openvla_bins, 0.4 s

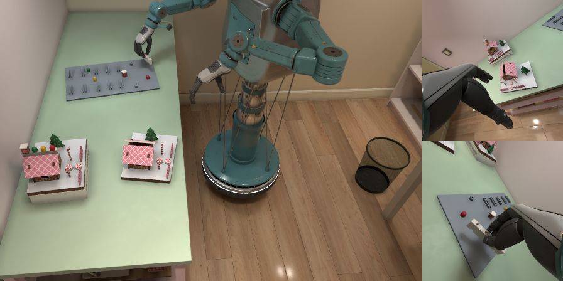R -329 -427 1841, -6 68 73, -75 45 -48, 7, tips 15 34 124, 21 56 125, 5 55 125. L -13 -162 1309, -6 68 73, 90 -28 33, 96, tips 15 12 123, 21 -106 124, 4 -106 125. Base. Camera 1162, 6 -68 -73

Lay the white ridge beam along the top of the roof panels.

128 127 128 128 128 128 0 128 128 128 128 128 128 128 128 128 128 128 128 128 128 128 255 128 128 128 128 128 128 128 128 128 128 127 129
